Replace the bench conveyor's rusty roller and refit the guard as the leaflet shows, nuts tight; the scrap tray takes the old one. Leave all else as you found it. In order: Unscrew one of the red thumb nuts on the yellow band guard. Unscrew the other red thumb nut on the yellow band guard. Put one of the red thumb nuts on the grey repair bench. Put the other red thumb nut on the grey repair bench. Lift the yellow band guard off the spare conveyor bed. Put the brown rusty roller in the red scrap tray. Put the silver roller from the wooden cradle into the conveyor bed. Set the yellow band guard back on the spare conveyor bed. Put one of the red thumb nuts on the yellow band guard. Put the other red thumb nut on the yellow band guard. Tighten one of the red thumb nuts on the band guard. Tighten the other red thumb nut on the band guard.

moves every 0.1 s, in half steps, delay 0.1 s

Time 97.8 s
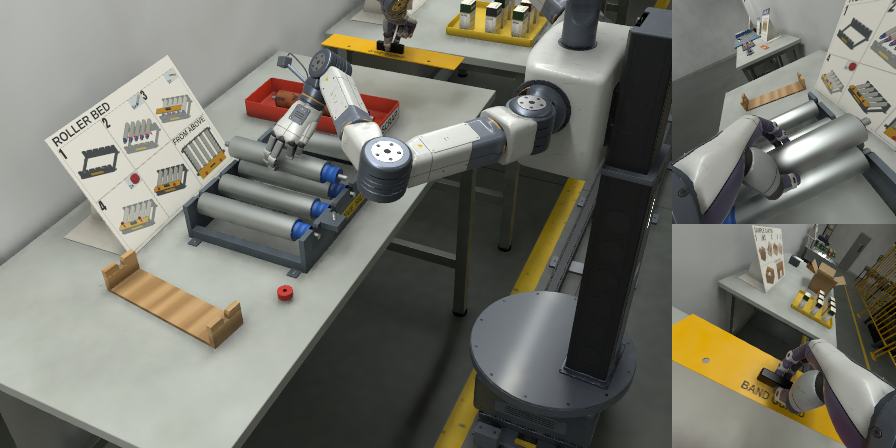C537 R525720744482598510547500588009t515534624i525558625m507558625r490543556l478541551e598658746 L458723613471595511549505587043t516483624i524425625m507425625r490457556l478459551e511693553

L546494580e482456561
L535502561502500496500e489464548
L524508537502500496500e495474531
L512504516e498488513
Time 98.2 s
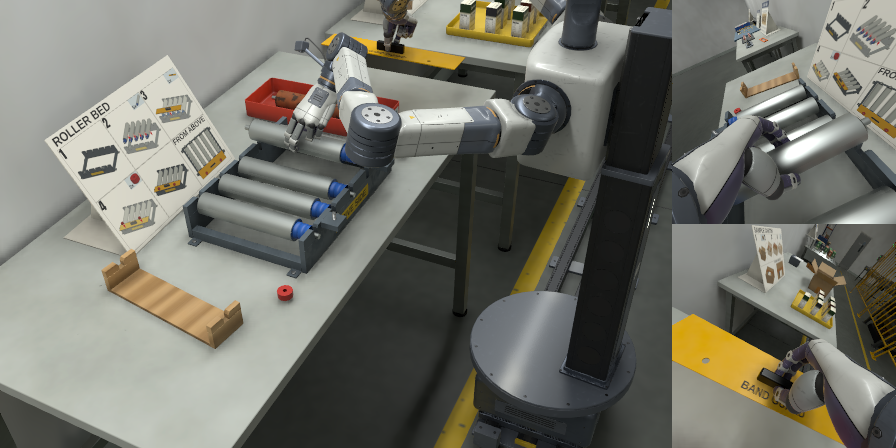C537 R526720744482598510547500588009t515534624i525558625m507558625r490543556l478541551e598658746 L468723630472595513547501588043t516483624i524425625m507425625r490457556l478459551e507683565

L504498502502500499500e500494504
Le502496499
hold
L504492500
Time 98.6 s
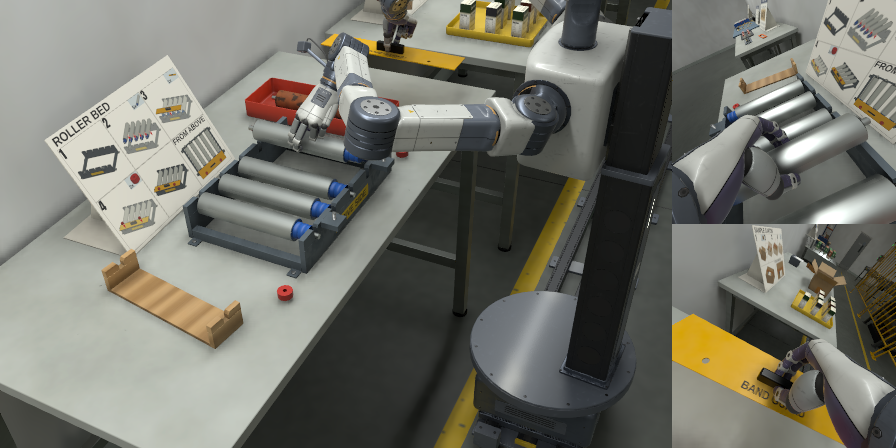C537 R525720744482598510547500588009t515534624i525558625m507558625r490543556l478541551e598658746 L469725632473595514547500588043t516483624i524425625m507425625r490457556l478459551e507682567

L504492500497500495500
L507490500493502488500e501484509
L505494501493502488500e502478511
L504500500495502491500
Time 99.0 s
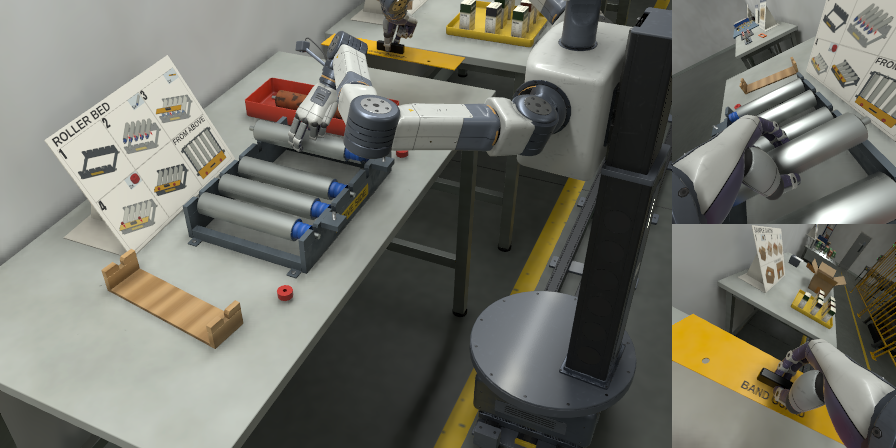C537 R525720744482598510547500588009t515534624i525558625m507558625r490543556l478541551e598658746 L470725632477597512547500588043t516483624i524425625m507425625r490457556l478459551e507680568

L502508499e502488503
L500512500499500498500e502488503
L498510501e500494504
L499510503e500494504
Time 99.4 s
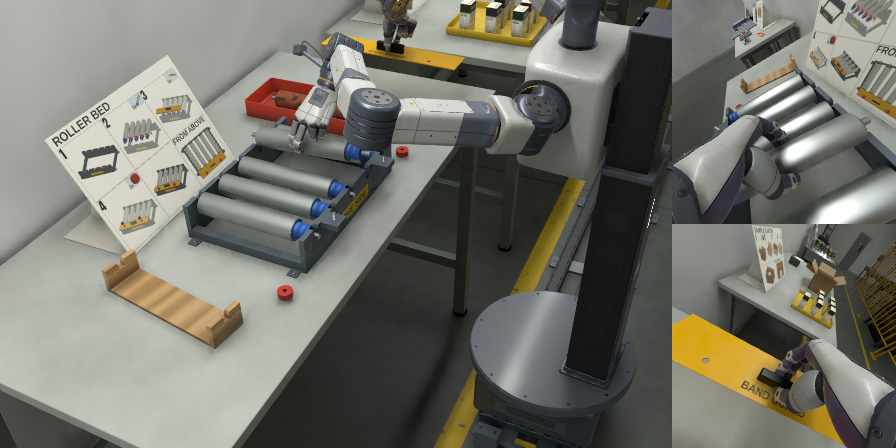C537 R525720744482598510547500588009t515534624i525558625m507558625r490543556l478541551e598658746 L470727632481598510548500588043t516483624i524425625m507425625r490457556l478459551e507678569

L500512500e501494502
L500512500501500502500e502494499
L502514499503500505500e503490498
L506514499504500507500e504490495
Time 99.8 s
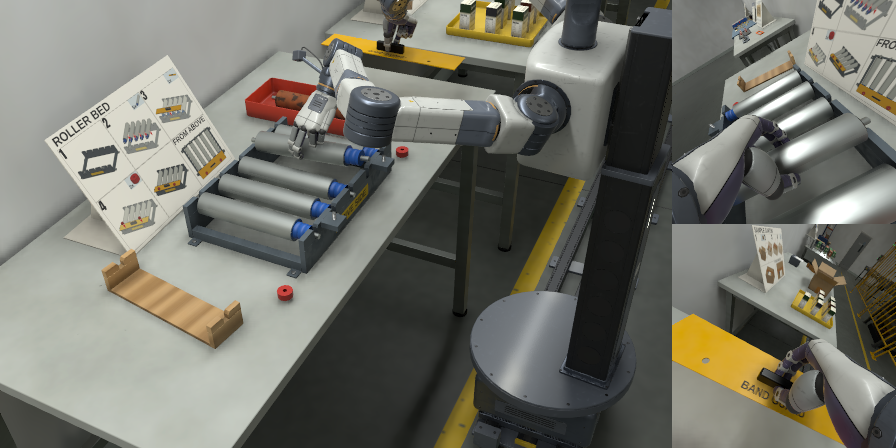C537 R526720744482598510547500588009t515534624i525558625m507558625r490543556l478541551e598658746 L469732633481598511548500588043t516483624i524425625m507425625r490457556l478459551e508677570

L505514497504500507500e501500495
L505514497504500507500e500506493
L505514497t505447475i497528492m498526489e500508496
L503512498e498506501
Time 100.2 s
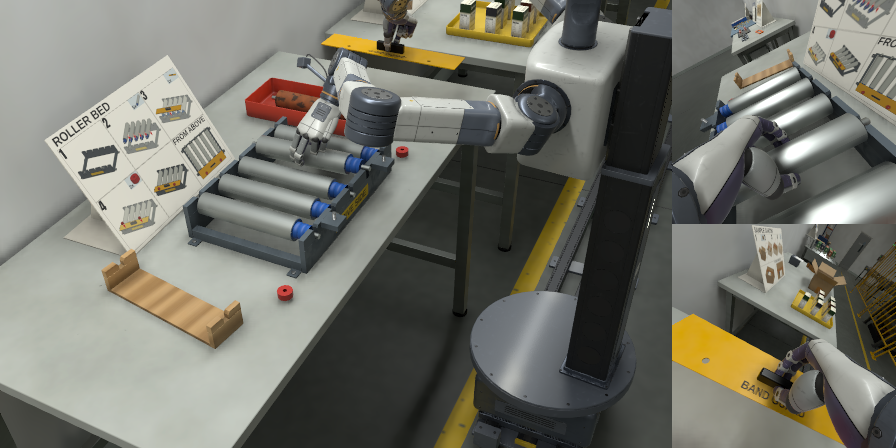C537 R525720744482598510547500588009t515534624i525558625m507558625r490543556l478541551e598658746 L469736633475596513548500588043t516483624i524425625m507425625r490457556l478459551e508678569

L502510499e498506504
L503510501e498506504
Le499502503
L502502499
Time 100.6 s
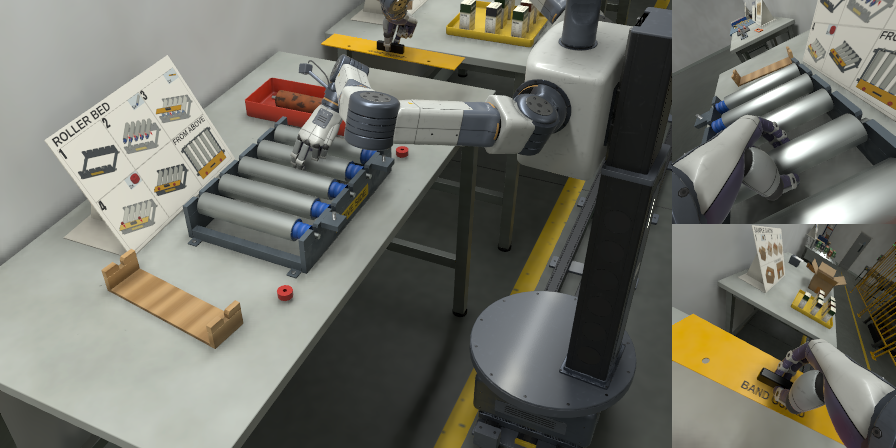C537 R526720744482598510547500588009t515534624i525558625m507558625r490543556l478541551e598658746 L470739633475596514548500588043t515482624i524425625m505425625r490457556l478459551e507679569

L502502499
hold
L502506499t504459486i498522495m500520493
L502508499t501485497i499508499m500507498
Lt500501500i500499500m500499500
Lt500503500i500497500m499497500
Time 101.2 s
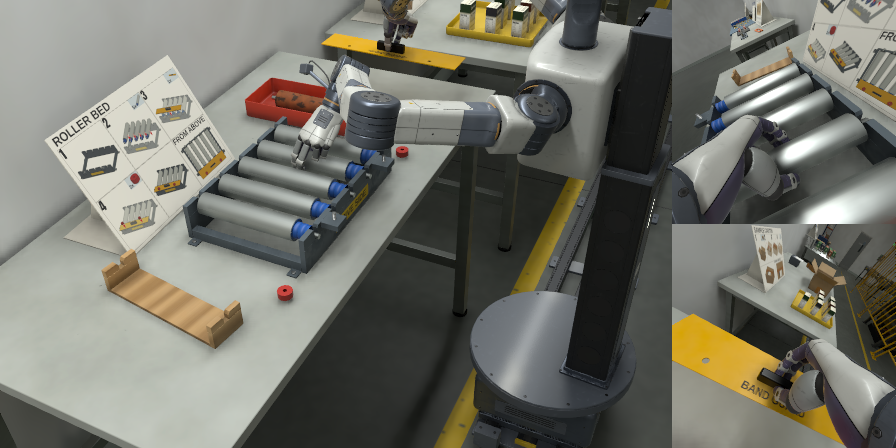C537 R526720744482598510547500588009t515534624i525558625m507558625r490543556l478541551e598658746 L470739633475596514548500588044t516483624i524424626m506424625r490457556l478459551e507679569

L500506500t499505500i500495500m499496500
L501500502t499509500i500491500m500491500r500503503l500500503
Lt500506500i500494500m501495500r500504506l500501503
L500498500t500501500i499500500m501499500r500501508l501502506
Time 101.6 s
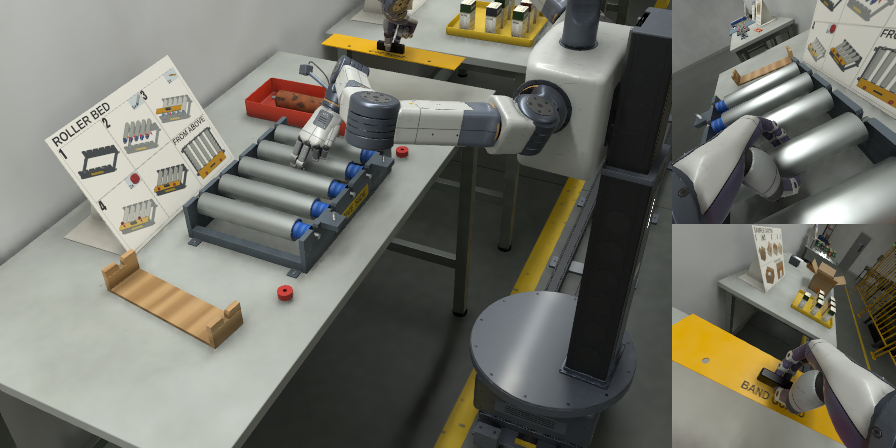C537 R526720744482598510547500588009t515534624i525558625m507558625r490543556l478541551e598658746 L470739633476596514548500588055t515489624i524418626m505419626r490457556l478459551e507679569

R498498497500498500500 L499494498t500497500i500503500m501501500r500501507l500501504
R494498482500492500500 L499478498r500500507l500500503
R488498463500484500500 L499456498t500494500i500505500m500505500l500500503
R479496440500476500500 L491432489r500500501
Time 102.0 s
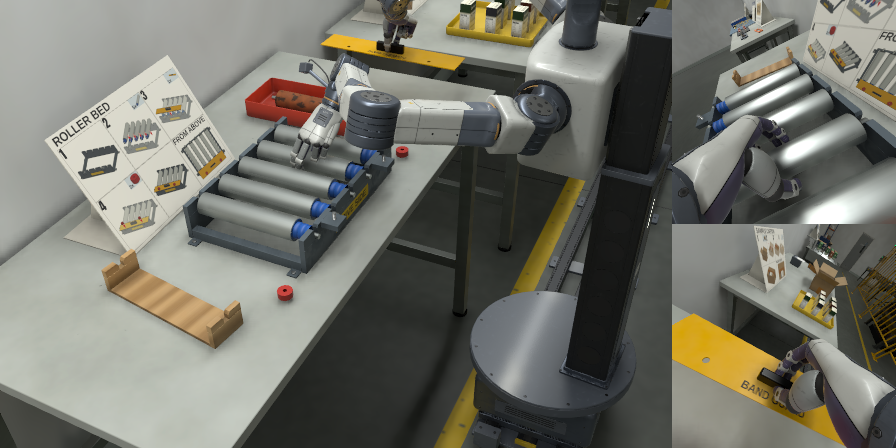C537 R525720741481598509543500590009t515534624i525558625m507558625r490543556l478541551e597658745 L470736633476596513548500588056t515489624i524418626m506418626r490460567l478460557e508677568

R473496425500468500500 L482424480500502500500t500495500i500505500m500505500l501501502e516468479
R468498417500464500500 L482446480497516499500t500496500i500504500m500503500
R467498415500462500500 L488474486495528499500t500489499i499506499m500506499r500500498l501500499
R467500415500464500500 L490490490493534500500t500498500i500501500m500501500r500500499l501500500
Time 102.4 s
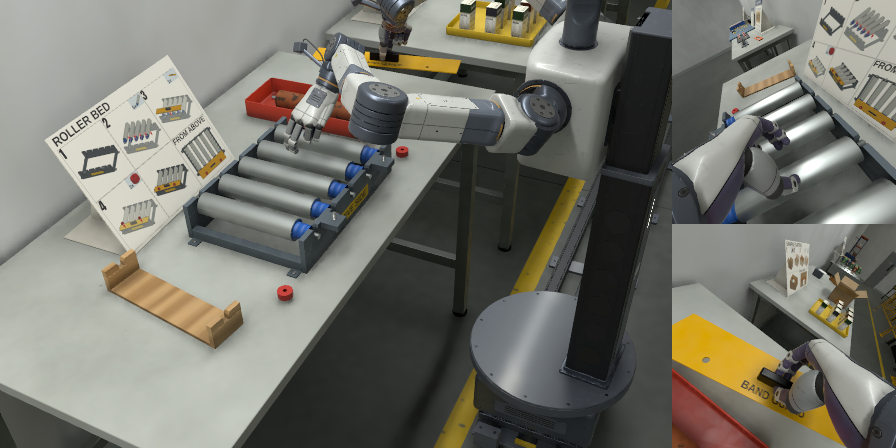C537 R519720725480598504521500598009t515534624i525558625m507558625r490543556l478541551e592657739 L467723629477596514555501584044t515483624i524424626m506424625r490460567l479461560e511673563

R467500415498464501500 L490492490493536500500l500500501
R466500413500462500500 L489490488492538498500l500500501
R468498412502462499500 L488490486494536497500
R468498412503462501500 L488490486495536499500
